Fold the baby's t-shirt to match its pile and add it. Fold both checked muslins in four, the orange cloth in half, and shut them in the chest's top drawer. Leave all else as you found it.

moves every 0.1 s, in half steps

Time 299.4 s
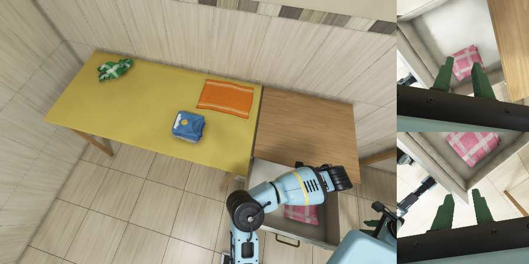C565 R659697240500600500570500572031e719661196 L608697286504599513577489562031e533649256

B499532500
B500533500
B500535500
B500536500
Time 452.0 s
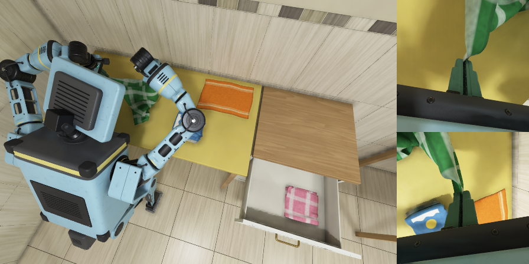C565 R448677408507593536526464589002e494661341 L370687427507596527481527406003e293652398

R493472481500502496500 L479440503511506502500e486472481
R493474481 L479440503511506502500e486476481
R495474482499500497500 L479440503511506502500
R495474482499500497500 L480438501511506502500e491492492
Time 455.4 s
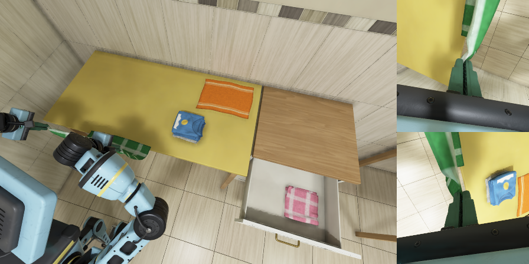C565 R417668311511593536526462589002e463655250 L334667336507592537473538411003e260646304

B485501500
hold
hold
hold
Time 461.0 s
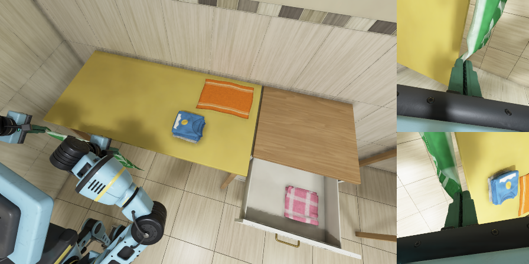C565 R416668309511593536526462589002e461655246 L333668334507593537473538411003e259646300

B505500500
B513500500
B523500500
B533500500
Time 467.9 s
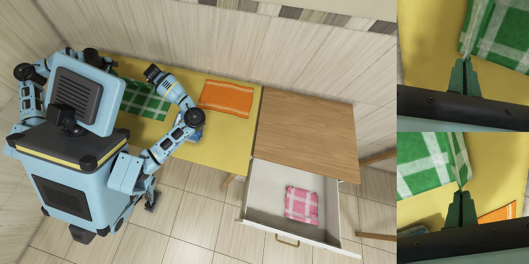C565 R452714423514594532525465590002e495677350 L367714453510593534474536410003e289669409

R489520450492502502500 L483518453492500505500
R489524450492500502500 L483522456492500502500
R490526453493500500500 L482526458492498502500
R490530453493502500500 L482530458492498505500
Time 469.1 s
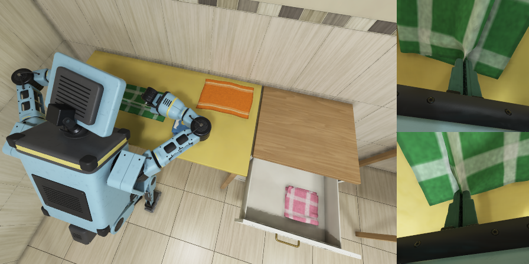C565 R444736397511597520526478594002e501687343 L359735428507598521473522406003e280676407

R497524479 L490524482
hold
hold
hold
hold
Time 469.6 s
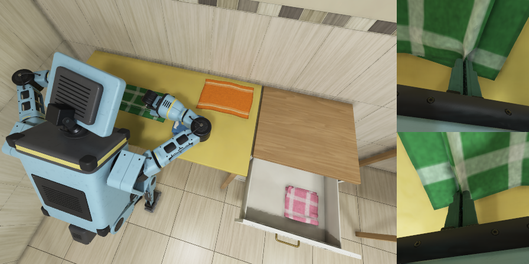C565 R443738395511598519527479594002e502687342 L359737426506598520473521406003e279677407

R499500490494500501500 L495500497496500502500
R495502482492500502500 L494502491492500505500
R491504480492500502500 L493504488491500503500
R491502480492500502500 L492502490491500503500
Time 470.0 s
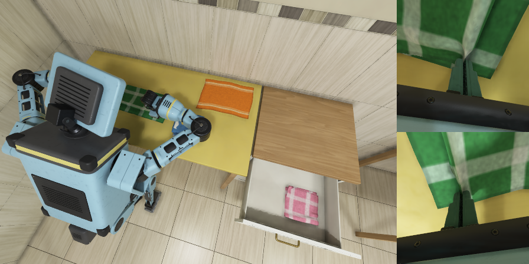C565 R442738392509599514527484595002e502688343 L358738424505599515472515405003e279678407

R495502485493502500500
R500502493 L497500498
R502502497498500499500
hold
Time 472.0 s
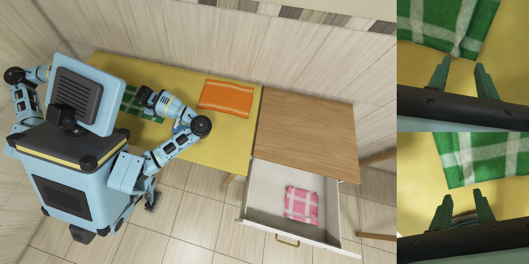C565 R440723386509599512527486595034e502681342 L356722418504599514472514405040e277671405

hold
hold
hold
R512500534496502502503 L513502532496500502500
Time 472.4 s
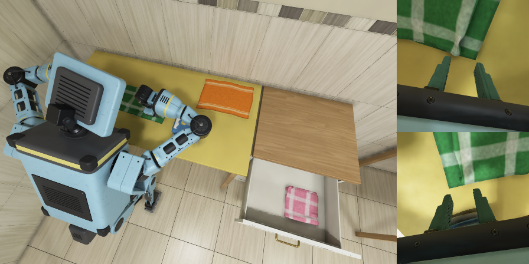C565 R440722387509599512527486595035e502680342 L356722419504599513472514405040e277670405

R521502566494504506504 L526502562492500502500
R524506577491502506500 L530506575489500502500e543502518
R523506575491502506503 L529508573491500503503
R522504569493504507500 L526506570493500503500
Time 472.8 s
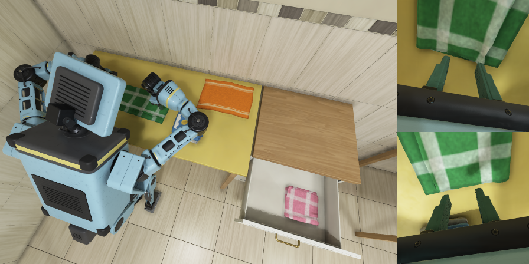C565 R445723403504600505530494595041e498681347 L362723435501600506472506404043e286671409

R521508566493504507500 L524508566492500502500
R523514567494502506500 L524516566492502502500
R521522566493504503500 L522524565493502503500
R522534562493506503500 L520534561493502503500e555518514
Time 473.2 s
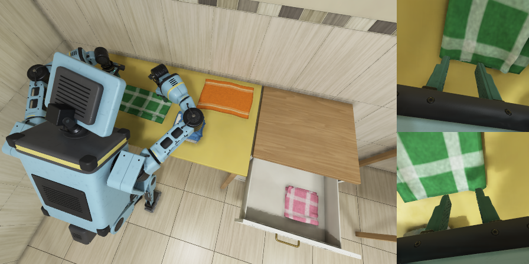C565 R450727418500600499533501594041e493683354 L367727449499600499471499404043e298675413

R521540556494504501500 L518542557494502501500e553522510
R514528533497502501500e482504517 L512528534e533514507
L502510511500500500500
hold
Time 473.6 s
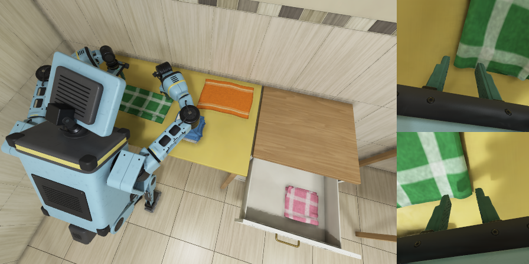C565 R452731423499600497534504594041e488685358 L369732455499600496470496405043e306677414

hold
R497518505 L499514502
R496532507 L499528502
R498538503 L500536500
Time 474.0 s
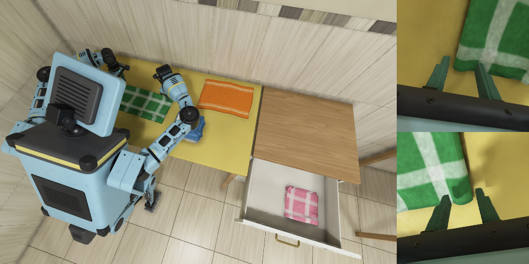C565 R452736424499600497534504594041e488687358 L369736455499600497471497405043e305679414

R499532502 L500532500
R500528500 L501526498
R500518500 L500518500
R500510500 L500510500
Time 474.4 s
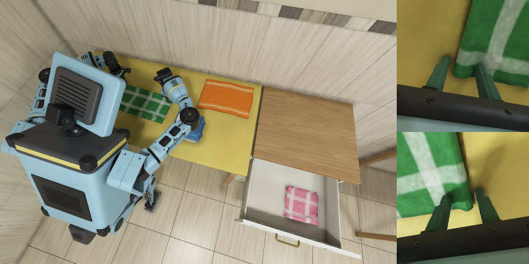C565 R452741424499600497534503594041e488690358 L369740455499600497471497404043e305682414

hold
hold
R499506497500500500494 L498506496500500500492
R497506493500500500488 L497506493500500500486
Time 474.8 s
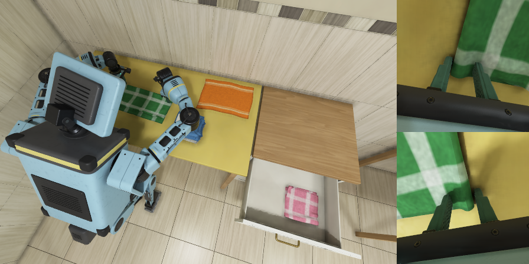C565 R451741424499600497534503594031e488690358 L369740455499600497471496404029e305682414

R498506492 L497506493
R499506494500500500493 L499508494500500500494
R497506493 L499508494
R497506493500500500495 L497508493500500500494
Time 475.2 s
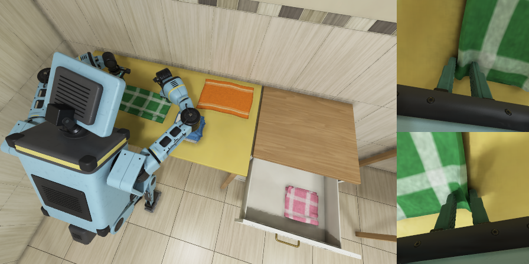C565 R451741422499600497534503594018e489690357 L369740453499600497471497404019e304682414

R497506493 L497508493
R499506494498500499495 L497508493499500502494
R500506493 L495508492
R500506493500500500493 L494508494500500500493
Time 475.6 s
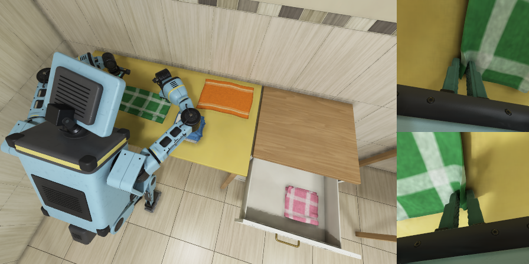C565 R450741421499600497534503594007e489690357 L368740452499600497470497405007e303682414

R500506493500500500493 L494508494500500500493
R500506493 L496508495
hold
R500506496 L497508498
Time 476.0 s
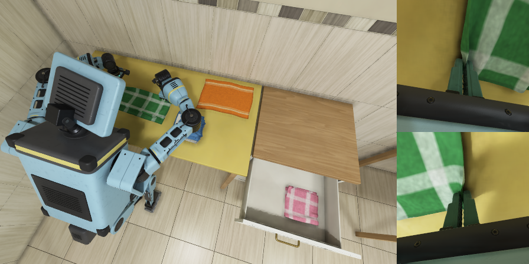C565 R450741420499600498534503594005e490690356 L368740451499600497471497404004e302682414

Le500494500
hold
hold
hold
hold
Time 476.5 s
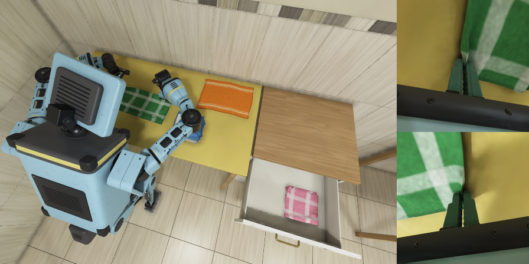C565 R450741420499600498534503594005e490690356 L368740451499600497470497404004e302681414

R502482494497498501500 L493486486497500501500
R500458488494494501500 L489466474496498502500
R497442486494490501495 L488450471496498502500
R496444483496490502500 L491448470496498502495
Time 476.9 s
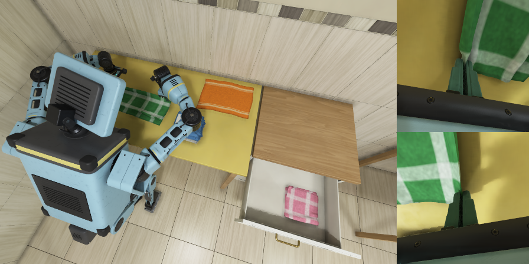C565 R450732418498600494529506596002e491687356 L366732446498600495472495404003e299678413

R495448482496496502500 L492450471494498501500
R494450480 L492452471
R492450476497500501500 L490450472497500501500e488468492
R491450470e506462487 L491448470e485470490
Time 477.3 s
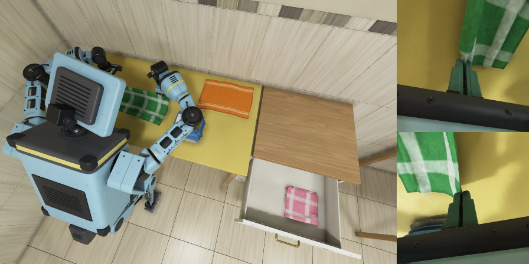C565 R448721413497600493528508596002e491682354 L364721439498600493472492404003e296672412

R492452468497498501500e507450485 L491450470497500501500e490478493
R492454468496500500500e505450484 L491452470496500502500e493478493
R490456467e504454483 L491454470496500502500e491476492
R490456465497500501500e508466481 L492452468
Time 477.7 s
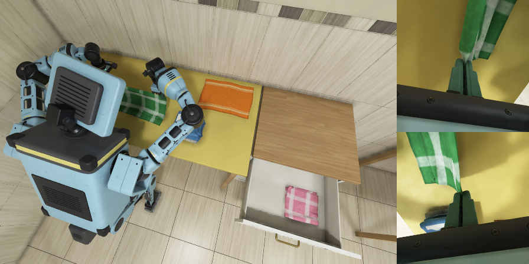C565 R446710405498600491528509596002e493671351 L362711432497600491472490404003e293667410

R490456465496500502500e505474484 L488454466497500501500
R490458465496500502500e503470485 L488458464496500502500
R489460462e503464481 L487458461
R488460459497500501500e504466479 L488458459497500501500
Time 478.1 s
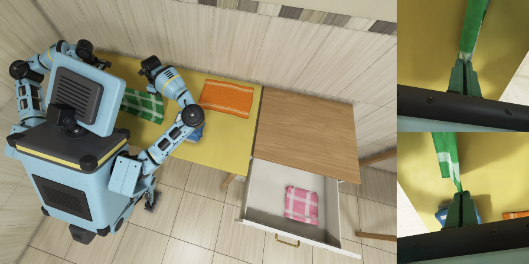C565 R444701397497599489528511595002e494664347 L360701424497599489472489405003e290663408

R488462456496500502500e504476483 L487462458497500501500
R487464458e505484484 L487464458496500502500
R487466458497500501500e504480483 L488464456
R488468456 L487468454497500501500
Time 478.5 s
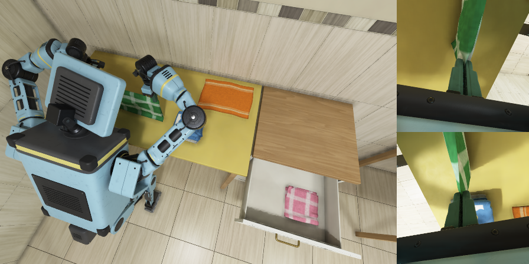C565 R441693388496599488528513595002e495659342 L357693414496599488472487405003e287658405

R487470454 L486470452
R486476455 L485474457
R492486471 L491484473
R498496492
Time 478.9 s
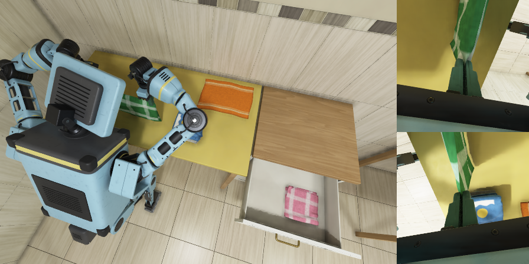C565 R439689380496599487528513595002e497657339 L355688407496599487472487405003e284656403

L500500500
hold
hold
hold
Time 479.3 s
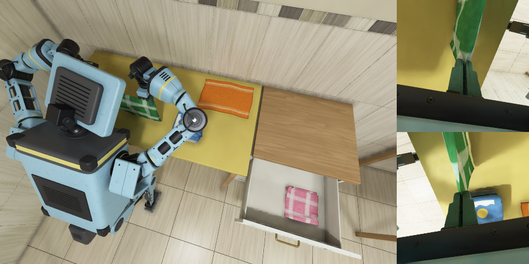C565 R439689380496599487528513595002e497657339 L355688407496599487472486405003e284656403

R500500500
hold
hold
hold
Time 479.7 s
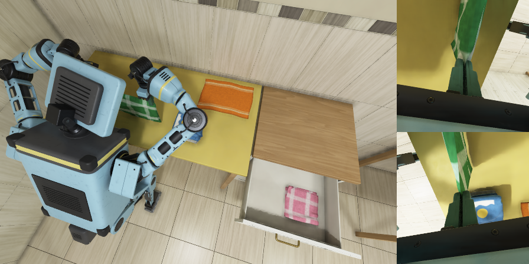C565 R439689380496599487528513595002e497657339 L355689407496599487472486405003e284656403

hold
hold
hold
hold
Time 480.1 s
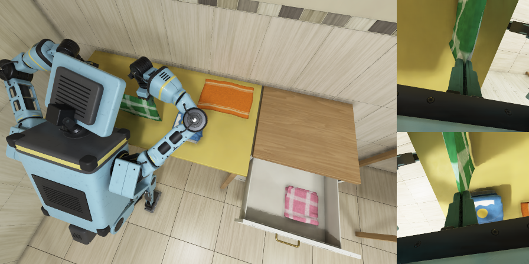C565 R439689380496599487528513595002e497657339 L355689407496599487472486405003e284656403

hold
hold
hold
hold
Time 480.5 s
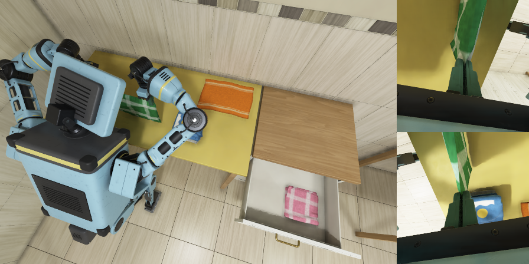C565 R439689380496599487528513595002e497657339 L355689407496599487472486405003e284656403

hold
hold
hold
hold
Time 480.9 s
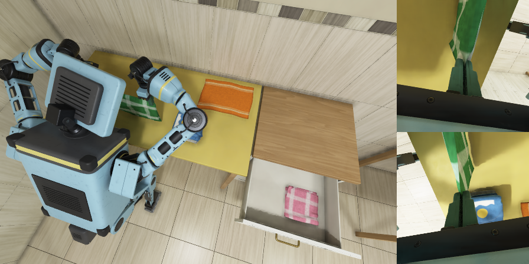C565 R439689380496599487528513595002e497657339 L355689407496599487472486405003e284656403

hold
hold
R503478521 L511480519
R503460533 L516460530
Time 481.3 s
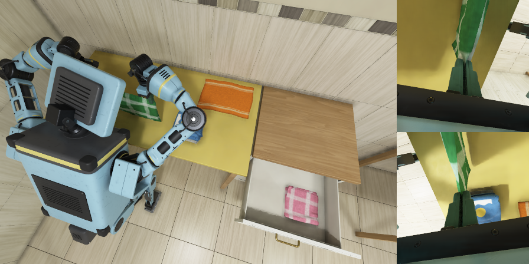C565 R439686383496599487528513595002e496656340 L356685409496599487472486405003e285656403

R492464490 L500464488e505478492
R483478449 L486478448e482480484
R496500488 L496500488e495498497
R512518544 L514518545e518512512
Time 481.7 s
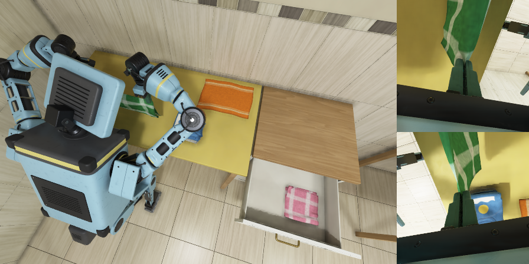C565 R438683380496599488528513595002e495654339 L356682407496599487472487405003e285652402

R505508518 L505510518
R488488459e507484478 L488488459
R495492482 L493490481
R512514541 L512514541
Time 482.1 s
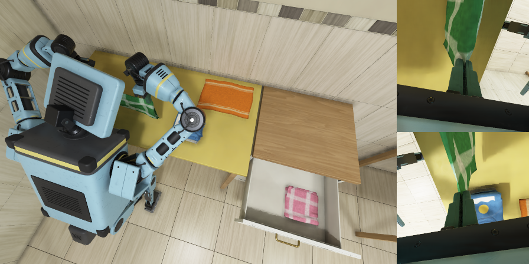C565 R438683380496599488528512595002e495653339 L356682406496599488472487405003e285653402

R511524538 L511524538
R498512489 L496512488
R491496466 L488496466
hold
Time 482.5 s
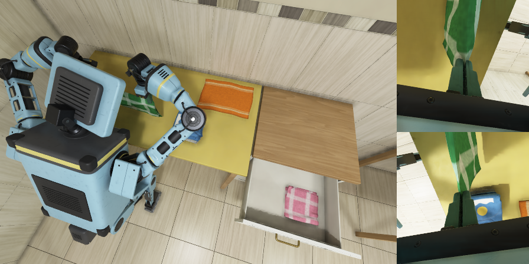C565 R438685380496599488528513595002e495655340 L355684406496599488472487405003e285655403

L502500501
R501504506497500501500
L500500500
R499498497
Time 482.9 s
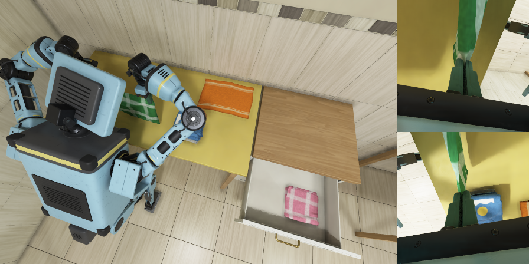C565 R438685380496599487528514595002e495655340 L356685407496599487472486405003e285655403

R498498499 L499498497
R498498499 L499498497
hold
hold
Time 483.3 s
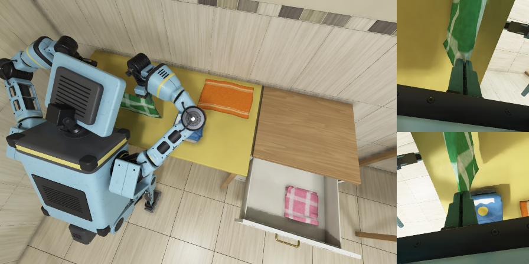C565 R438685380496599487528514595002e495655340 L356684406496599487472486405003e285654403

hold
hold
hold
hold
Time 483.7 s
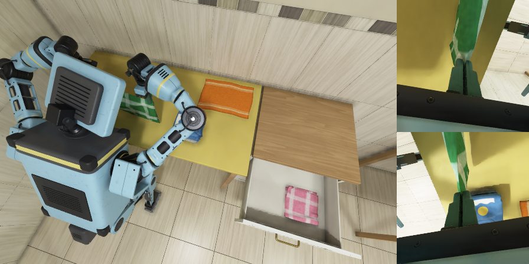C565 R438685380496599487528514595002e495655340 L356684406496599487472486405003e285654403

hold
hold
hold
hold
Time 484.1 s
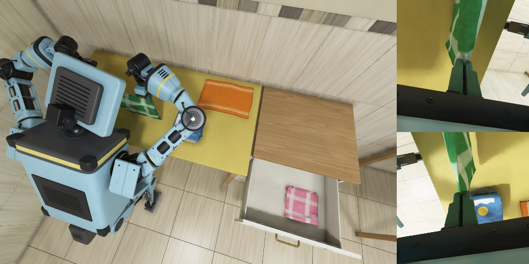C565 R438685380496599487528514595002e495655340 L356684406496599487472486405003e285654403

hold
hold
hold
hold
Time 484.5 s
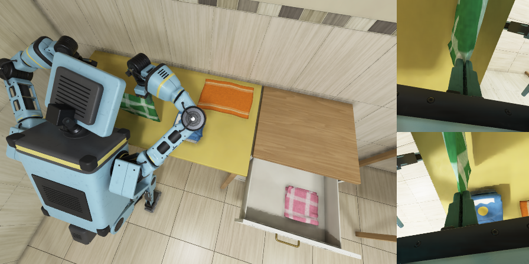C565 R438685380496599487528514595002e495655340 L356684406496599487472486405003e285654403

hold
hold
hold
hold
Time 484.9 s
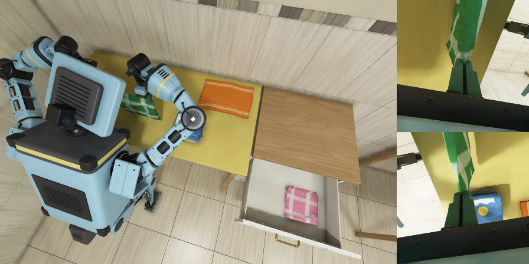C565 R438685380496599487528514595002e495655340 L356684406496599487472486405003e285654403

hold
hold
hold
hold
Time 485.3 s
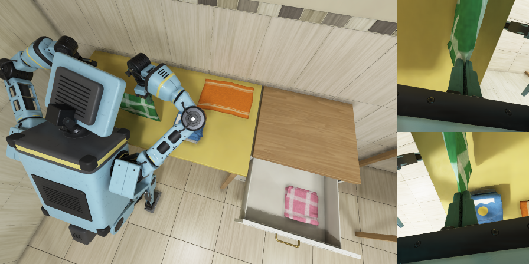C565 R438685380496599487528514595002e495655340 L356684406496599487472486405003e285654403

R499488497 L499488497
R494432477 L493432478e505462482
R491394470 L491394470e510444473
R508480532 L509482530e521492504
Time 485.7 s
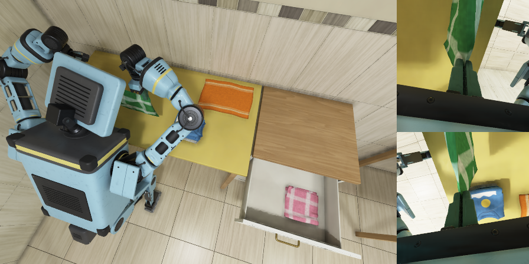C565 R437671377496599488528512595002e493649338 L355670403497599488472488405003e286648399

R527584591 L528586592e526546534
R514542540 L511544543e510520514
R483428439 L481428438e486462474
R468386391e494434451 L468384391e481442459
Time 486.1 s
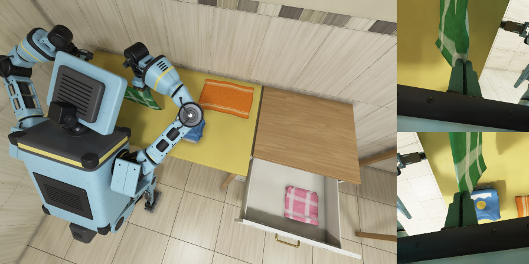C565 R437670378496599487528513595002e492650340 L355670404497599487472487405003e288649401

R498502492e500492493 L497502493e502502501
R531616606e506554542 L531618606e522560540
R516554553e504524517 L516554553e506524516
R479428429e500462467 L479428429e482460472
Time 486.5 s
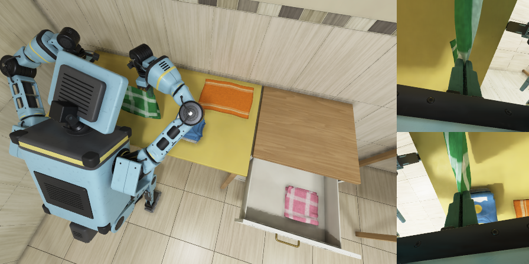C565 R439677384495599485528516595002e492652341 L357677410496599485473484405003e289652402

R477444418e505474470 L474444419e480474480
R502546497e512524503 L497546498e492524512
R516582549 L513580549
R510550533 L510550533
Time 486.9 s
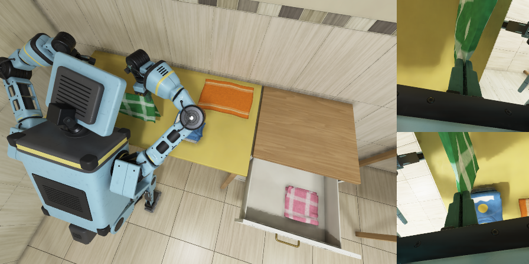C565 R438682381496599486528515595002e494652339 L356681408496599486473485405003e286652401

R499512497 L500512496
hold
hold
hold
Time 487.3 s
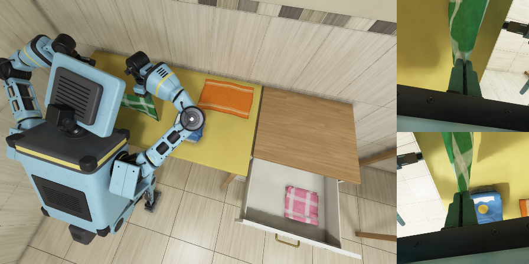C565 R438682380496599487528514595002e494653339 L356682406496599487472486405003e285653402

hold
hold
hold
hold
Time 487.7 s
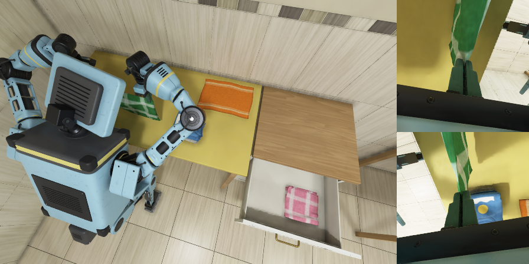C565 R438682380496599487528514595002e494653339 L355682406496599487472486405003e286653402

hold
hold
L500500500
hold
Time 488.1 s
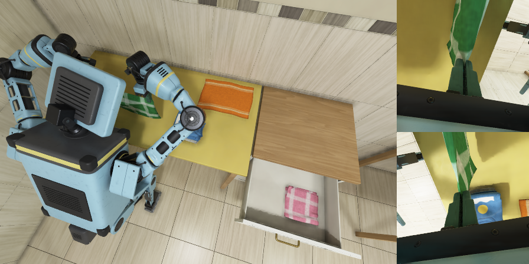C565 R438682380496599487528514595002e494653339 L356682406496599487472486405003e286653402

hold
hold
hold
hold
